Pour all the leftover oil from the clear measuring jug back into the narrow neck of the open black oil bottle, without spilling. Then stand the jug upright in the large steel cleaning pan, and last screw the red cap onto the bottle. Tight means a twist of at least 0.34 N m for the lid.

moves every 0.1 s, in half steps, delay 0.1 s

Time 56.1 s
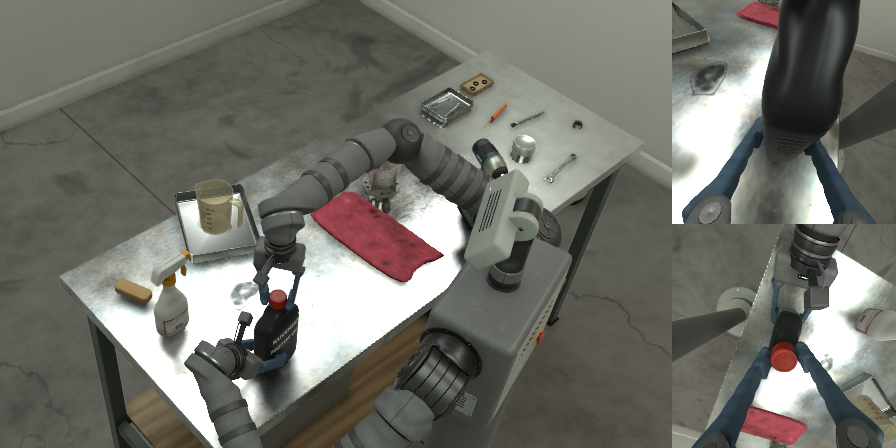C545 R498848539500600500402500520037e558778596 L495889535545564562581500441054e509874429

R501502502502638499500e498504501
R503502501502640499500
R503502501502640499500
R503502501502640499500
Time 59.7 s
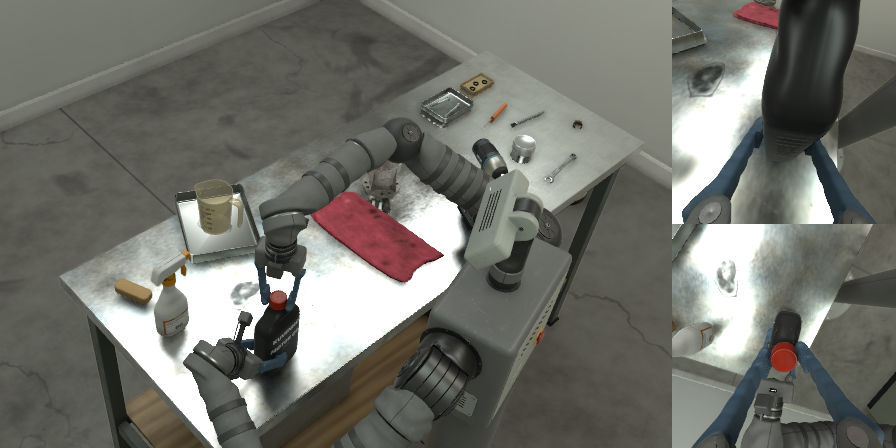C545 R498849539500600500596500473037e558778596 L495889535547564561579500439054e509874430

hold
R500500500500506500500
R500500500500508500500
hold
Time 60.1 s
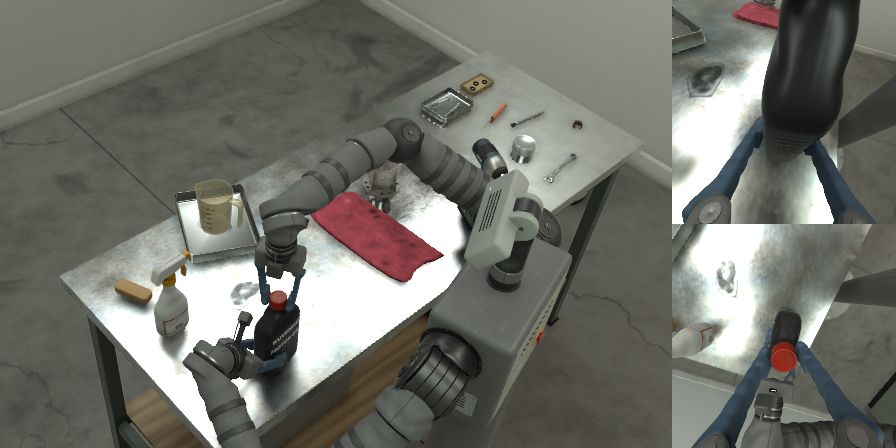C545 R498849539500600500596500472037e558778596 L495889535547564561579500439054e509874430

R498500501500508500500
hold
hold
hold
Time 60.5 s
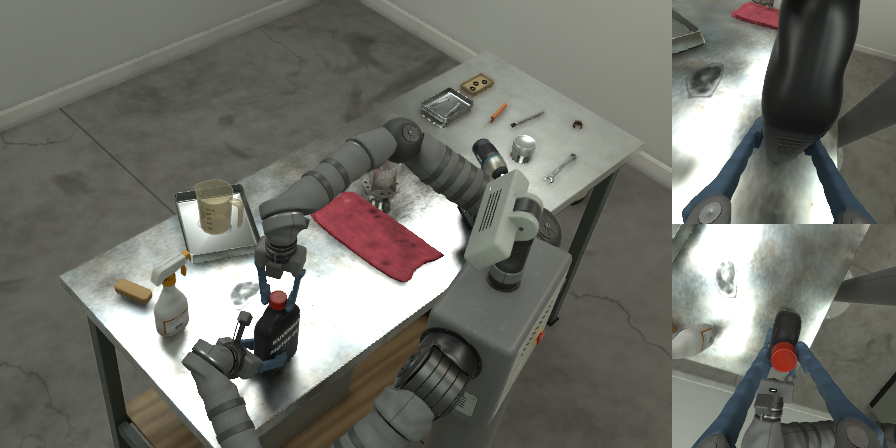C545 R498849539500600500596500471037e558778596 L495889535548564560579500438054e508874430

R500500500501506502519 L500500500500494500535
hold
hold
hold
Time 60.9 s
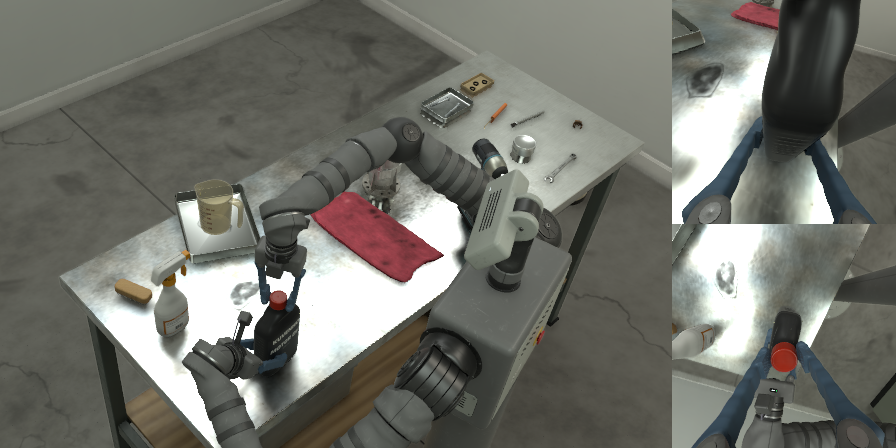C545 R498849539500600500595500470048e558778596 L495889535547564561579500439061e508874430

hold
L498500501
R500490500 L494494496
R500470500 L488484485
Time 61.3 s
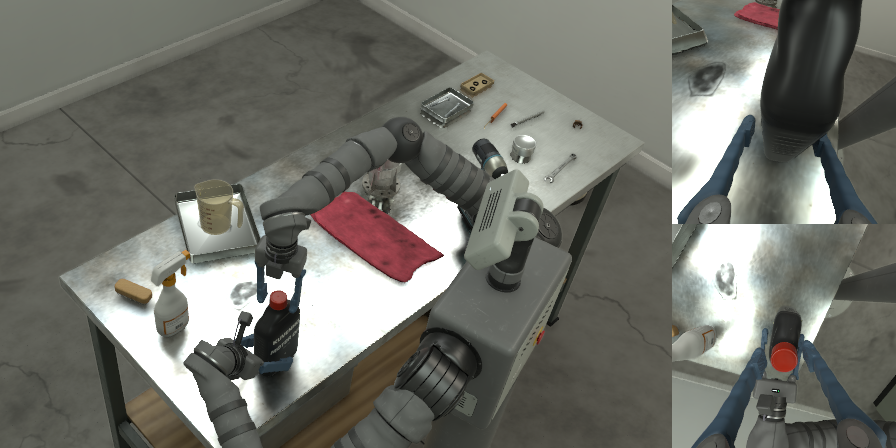C545 R498849539499600500595501469056e558778596 L495889535546564561580499440089e509874429

R500444500 L477470470
R500422500 L468456456
R500416500 L460442446
R499424498 L454434440
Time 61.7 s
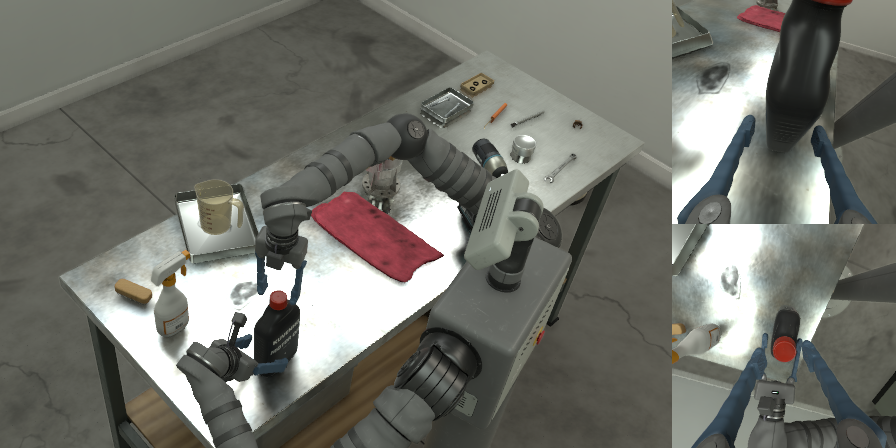C545 R498842539499600500595501469056e560774595 L492885531546564561580499440089e508871427

R502444499 L456436439
R502468499 L461446448e490460478
L472462463
R500496500
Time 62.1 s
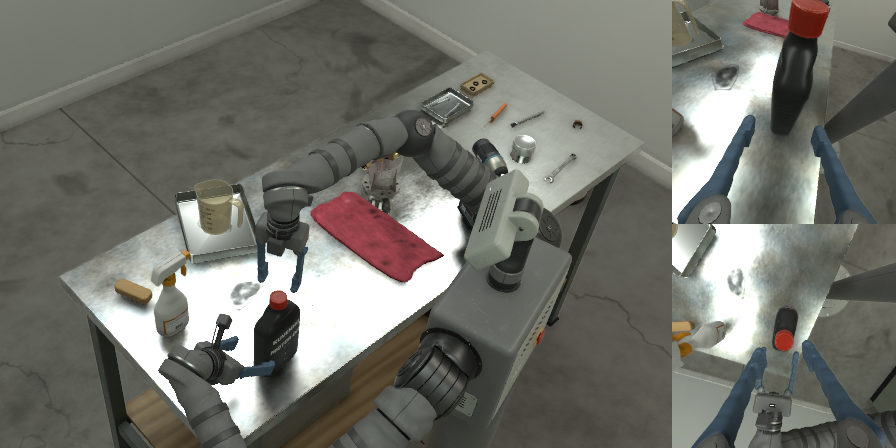C545 R498832539499600500595501469056e562770592 L485874521546564562580500441089e506863422

hold
hold
hold
hold
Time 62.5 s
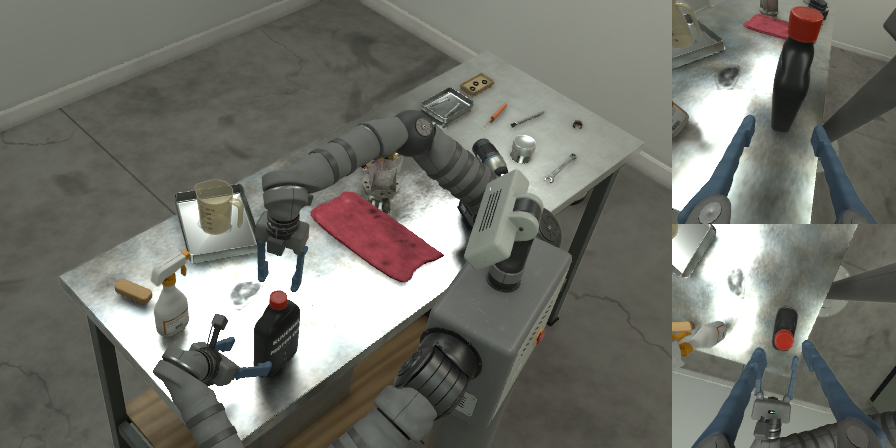C545 R498831539499600500595501469056e562769592 L483873519546564561580500440089e505861421

hold
hold
hold
hold
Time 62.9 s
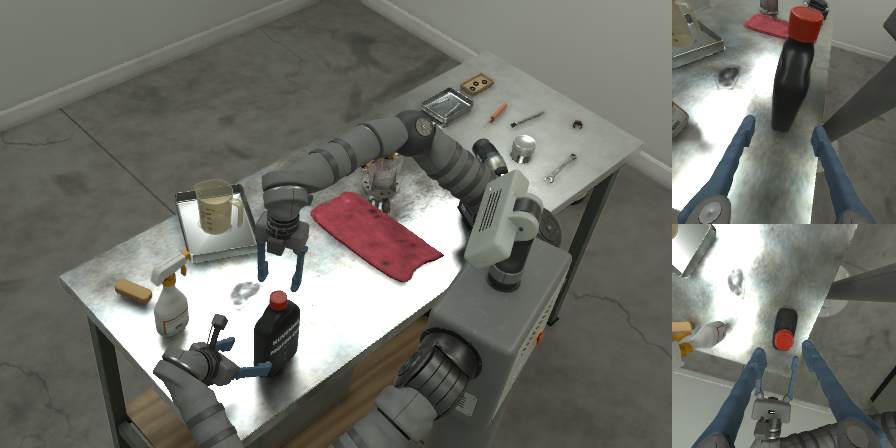C545 R498831539499600500595501469056e562769592 L483873519546564561580499440089e505861421

hold
hold
hold
hold
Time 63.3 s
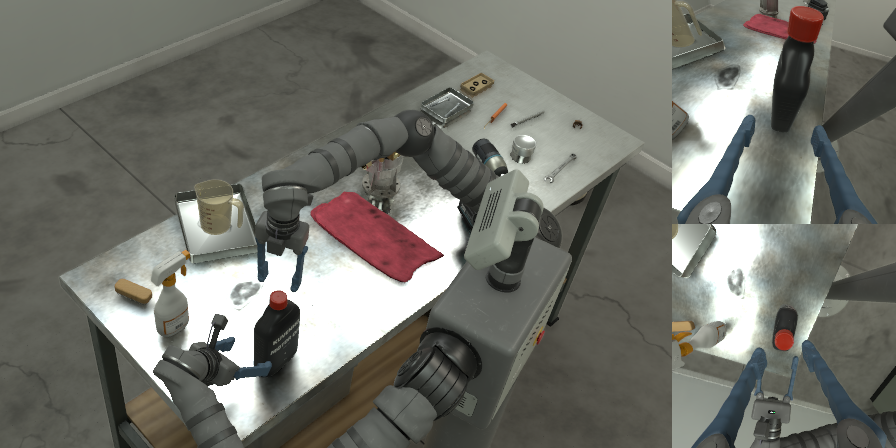C545 R498831539499600500595501469056e562769592 L483873520546564561580499440089e505861421

hold
hold
hold
hold
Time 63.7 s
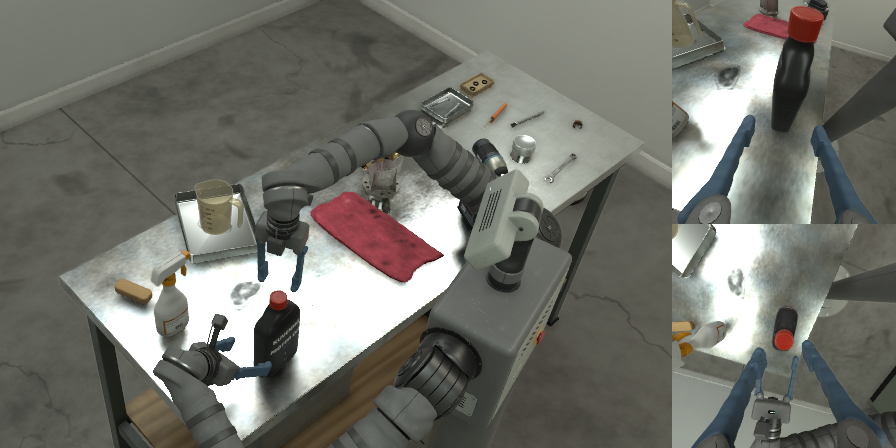C545 R498831539499600500595501469056e562769592 L483873520546564561580499440089e505861421

done
